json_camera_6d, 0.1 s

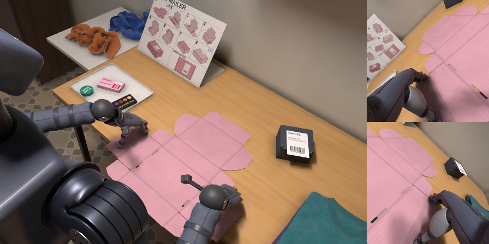R 115 277 1055, -8 71 70, 61 -52 60, 96, tips 15 -12 123, 21 105 124, 4 106 125, -13 107 122, -28 104 102. L -190 64 1239, -8 71 70, -74 43 -52, 96, tips 15 12 123, 21 -105 124, 4 -106 125, -13 -107 122, -28 -104 102. Base. Camera 1752, 4 -68 -73
{"right": {"position": [0.115, 0.277, 1.055], "rotation": [-0.792, -0.467, 0.394, 0.606, -0.521, 0.601], "gripper": 0.096, "thumb": [0.015, -0.012, 0.123], "index": [0.021, 0.105, 0.124], "middle": [0.004, 0.106, 0.125], "ring": [-0.013, 0.107, 0.122], "little": [-0.028, 0.104, 0.102]}, "left": {"position": [-0.190, 0.064, 1.239], "rotation": [0.669, 0.559, -0.489, -0.738, 0.428, -0.521], "gripper": 0.096, "thumb": [0.015, 0.012, 0.123], "index": [0.021, -0.105, 0.124], "middle": [0.004, -0.106, 0.125], "ring": [-0.013, -0.107, 0.122], "little": [-0.028, -0.104, 0.102]}, "base": [0.000, 0.000, 0.000]}

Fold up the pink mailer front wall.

{"right": {"position": [0.116, 0.272, 1.051], "rotation": [-0.794, -0.466, 0.390, 0.602, -0.518, 0.607], "gripper": 0.096, "thumb": [0.015, -0.012, 0.123], "index": [0.021, 0.106, 0.124], "middle": [0.004, 0.104, 0.125], "ring": [-0.013, 0.107, 0.122], "little": [-0.028, 0.104, 0.102]}, "left": {"position": [-0.190, 0.062, 1.236], "rotation": [0.668, 0.561, -0.489, -0.739, 0.421, -0.527], "gripper": 0.096, "thumb": [0.015, 0.012, 0.123], "index": [0.021, -0.106, 0.124], "middle": [0.005, -0.104, 0.126], "ring": [-0.013, -0.107, 0.122], "little": [-0.028, -0.104, 0.102]}, "base": [0.000, 0.000, 0.000]}
